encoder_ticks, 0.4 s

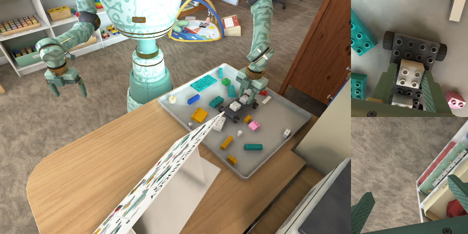R joints 7 -2 11 95 136 122 127, 372 -295 819, 0 0 -100, 0 100 0, 110. L joints 22 55 -38 79 84 -84 -14, 393 460 834, 0 0 -100, 75 66 0, 37. Torso joints 442. Base. Camera 1057 169 1440, -67 0 -74, -2 100 1
2126,2031,2174,3131,3591,3438,3488,110,2301,2675,1617,2942,3002,1087,1893,37,442,0,0,2048

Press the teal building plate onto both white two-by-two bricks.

2125,2030,2174,3130,3591,3437,3488,110,2271,2731,1616,3060,3047,1054,1976,37,442,0,0,2048
